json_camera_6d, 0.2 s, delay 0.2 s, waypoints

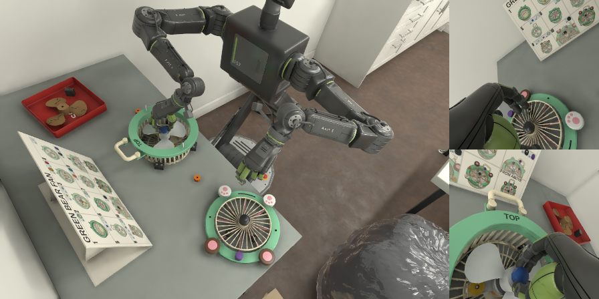R -231 -79 1118, -12 59 80, -99 3 -16, 19, tips 14 29 124, 24 62 125, 6 63 125, -10 43 56, -22 42 50. L 77 72 924, -12 60 79, 68 -53 51, 57, tips 15 -11 124, 24 -82 125, 6 -83 125, -10 -40 66, -21 -40 59. Base. Camera 962, 12 -60 -79
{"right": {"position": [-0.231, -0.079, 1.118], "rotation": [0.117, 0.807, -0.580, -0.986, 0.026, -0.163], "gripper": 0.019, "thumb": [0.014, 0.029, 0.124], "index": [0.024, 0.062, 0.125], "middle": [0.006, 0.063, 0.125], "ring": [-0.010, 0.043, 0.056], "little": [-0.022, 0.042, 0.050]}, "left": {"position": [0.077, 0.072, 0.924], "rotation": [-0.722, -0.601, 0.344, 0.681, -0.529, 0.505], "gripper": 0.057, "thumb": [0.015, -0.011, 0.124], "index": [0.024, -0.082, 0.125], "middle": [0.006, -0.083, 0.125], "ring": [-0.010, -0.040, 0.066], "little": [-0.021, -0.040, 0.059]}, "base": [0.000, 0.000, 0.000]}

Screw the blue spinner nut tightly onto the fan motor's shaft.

{"right": {"position": [-0.230, -0.081, 1.117], "rotation": [-0.040, 0.805, -0.592, -0.992, -0.104, -0.074], "gripper": 0.014, "thumb": [0.015, 0.029, 0.124], "index": [0.024, 0.063, 0.125], "middle": [0.006, 0.064, 0.125], "ring": [-0.010, 0.042, 0.056], "little": [-0.021, 0.041, 0.051]}, "left": {"position": [0.077, 0.071, 0.924], "rotation": [-0.716, -0.607, 0.344, 0.686, -0.523, 0.506], "gripper": 0.057, "thumb": [0.015, -0.010, 0.124], "index": [0.024, -0.083, 0.125], "middle": [0.006, -0.083, 0.125], "ring": [-0.010, -0.040, 0.066], "little": [-0.021, -0.040, 0.059]}, "base": [0.000, 0.000, 0.000]}
